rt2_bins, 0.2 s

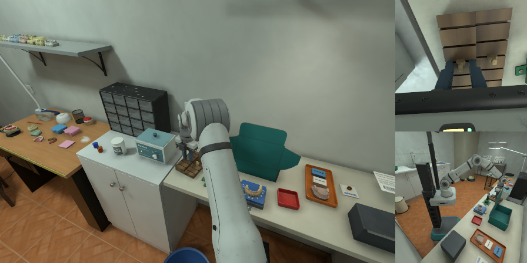R 702 -53 44, 1 0 -100, -79 -61 -1, 26. Base. Camera 8 122 692, 79 -26 -56, -31 -95 0

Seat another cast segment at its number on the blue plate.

0 128 128 128 129 128 128 205 128 128 128
